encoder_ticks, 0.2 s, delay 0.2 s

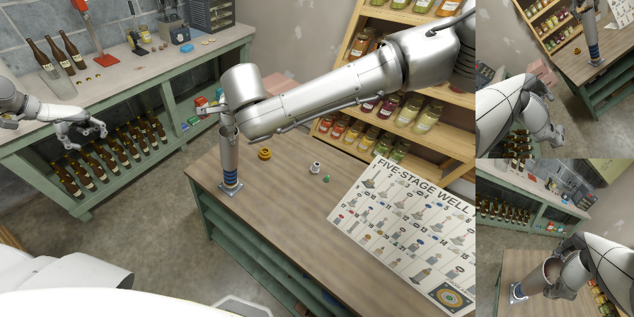R joints 106 23 -100 111 54 -57 98, 556 182 294, 0 0 -100, 88 48 0, 53, tips 12 11 134, 26 80 135, 7 81 135, -11 46 60. L joints -31 85 28 107 108 -57 -29, 434 600 252, -4 -6 -100, -86 50 0, 37, tips 13 -14 128, 16 -88 129, 7 -47 80, -11 -43 71. Torso joints 874. Base. Camera 130 27 708, 62 18 -76, 28 -96 0
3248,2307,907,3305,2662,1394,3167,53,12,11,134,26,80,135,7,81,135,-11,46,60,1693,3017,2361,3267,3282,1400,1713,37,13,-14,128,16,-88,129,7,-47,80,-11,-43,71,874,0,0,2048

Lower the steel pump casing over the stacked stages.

3237,2301,903,3301,2648,1394,3172,38,15,49,126,24,60,130,6,62,130,-11,46,61,1692,3017,2362,3267,3282,1400,1714,37,13,-14,128,16,-88,129,7,-47,80,-11,-44,70,874,0,0,2048
